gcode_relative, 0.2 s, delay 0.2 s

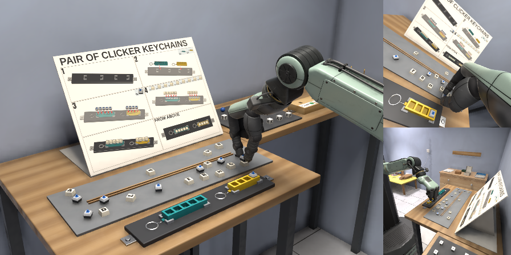R 545 94 67, 4 -1 -100, 100 1 4, 0, tips 19 42 149, 22 68 151, 8 53 78, -14 50 69. Base. Camera -148 647 486, 80 -47 -38, -51 -86 0

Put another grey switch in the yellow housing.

G91 G1 X-6.5 Y3.0 Z-4.6 A0.1 B-0.3 C0.3 S0.1
